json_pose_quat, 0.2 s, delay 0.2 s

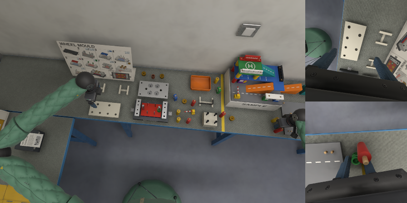R 574 -783 21, 0 0 -100, -7 100 0, 32. L 709 308 172, 0 0 -100, 99 -11 0, 102. Base. Camera 280 -7 1248, 35 0 -94, 0 -100 0
{"right": {"position": [0.574, -0.783, 0.021], "rotation": [0.001, 0.036, -0.999, 0.000], "gripper": 0.032}, "left": {"position": [0.709, 0.308, 0.172], "rotation": [0.000, -0.744, -0.668, 0.001], "gripper": 0.102}, "base": [0.000, 0.000, 0.000]}

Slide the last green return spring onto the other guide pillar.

{"right": {"position": [0.574, -0.783, 0.024], "gripper": 0.000}}
